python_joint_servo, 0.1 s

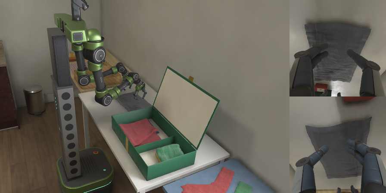R joints -23 5 105 -14 -71 -159, 527 -62 104, 1 0 -100, -100 -3 -1, 46, tips 0 -32 145, 12 31 146, -12 31 146. L joints -9 -2 113 -11 -72 -164, 503 173 103, 0 1 -100, 99 12 0, 46, tips 0 32 145, 12 -31 146, -12 -31 147. Torso joints 678. Base. Camera -389 -1829 1185, 42 77 -47, 89 -46 5
right.servo_j([-0.397, 0.079, 1.830, -0.249, -1.238, -2.775])
right.gripper.move(0.046)
right.move_thumb(0.000, -0.032, 0.145)
right.move_index(0.012, 0.031, 0.146)
right.move_middle(-0.012, 0.031, 0.146)
left.servo_j([-0.164, -0.043, 1.968, -0.194, -1.249, -2.866])
left.gripper.move(0.046)
left.move_thumb(0.000, 0.032, 0.145)
left.move_index(0.012, -0.031, 0.146)
left.move_middle(-0.012, -0.031, 0.147)
torso.move(0.678)
base.move(0.000, 0.000, 0.000)

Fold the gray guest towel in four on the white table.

right.servo_j([-0.400, 0.077, 1.816, -0.252, -1.223, -2.767])
left.servo_j([-0.163, -0.048, 1.954, -0.195, -1.230, -2.862])
left.gripper.move(0.047)
left.move_thumb(0.000, 0.033, 0.145)
left.move_index(0.012, -0.032, 0.146)
